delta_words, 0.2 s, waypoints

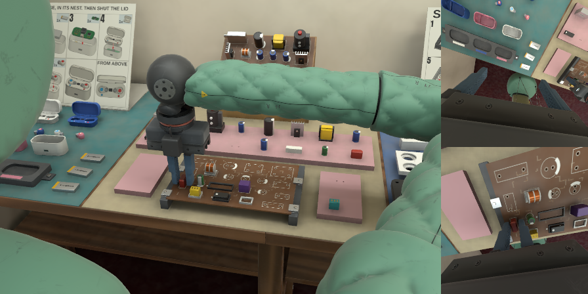R -96 487 696, 0 100 1, 97 0 -24, 19. L -416 265 792, 0 100 0, 99 0 -12, 110. Camera 1350, -2 52 86, 100 4 0

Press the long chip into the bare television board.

R left 1 up 14 away 1 tipaway 0
